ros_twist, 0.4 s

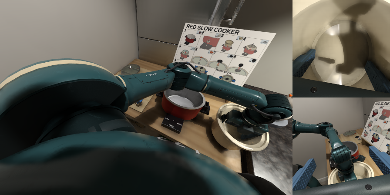R 522 -168 341, -17 97 -18, 99 17 0, 110. L 501 -47 55, 6 3 -100, 34 -94 0, 103. Base. Head 50 49. Camera 80 60 503, 42 51 -75, 77 -64 0

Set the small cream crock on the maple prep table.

right_twist: {linear: {x: 0.000, y: 0.000, z: 0.000}, angular: {x: 0.00, y: 0.00, z: 0.00}}
right_gripper: {position: 0.110}
left_twist: {linear: {x: -0.001, y: -0.001, z: -0.009}, angular: {x: 0.01, y: 0.01, z: -0.01}}
left_gripper: {position: 0.110}
cmd_vel: {linear: {x: 0.000, y: 0.000}, angular: {z: 0.000}}
head: {pan: 0.00, tilt: 0.00}
